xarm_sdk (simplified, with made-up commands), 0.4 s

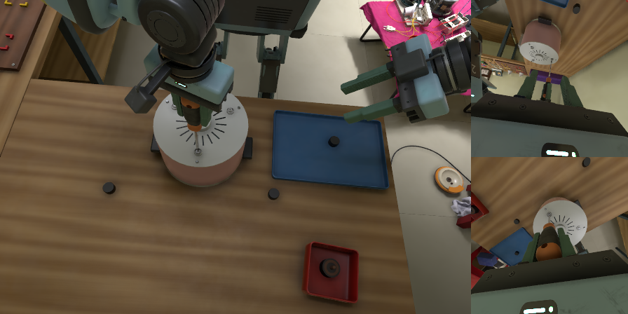R 454 -88 290, 0 0 -100, -36 -93 0, 33. L 425 166 324, 1 -71 -71, 100 1 1, 46. Base. Camera 718 -32 730, -40 4 -92, -7 100 7
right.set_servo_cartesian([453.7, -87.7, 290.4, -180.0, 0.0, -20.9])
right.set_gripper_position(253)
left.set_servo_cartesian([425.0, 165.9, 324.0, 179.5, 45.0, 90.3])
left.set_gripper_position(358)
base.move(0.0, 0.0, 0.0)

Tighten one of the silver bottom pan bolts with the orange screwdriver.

right.set_servo_cartesian([453.7, -88.4, 290.3, -180.0, 0.1, 30.4])
right.set_gripper_position(0)
left.set_servo_cartesian([424.9, 165.9, 323.5, 179.5, 45.0, 90.3])
base.move(0.0, -0.2, 0.0)
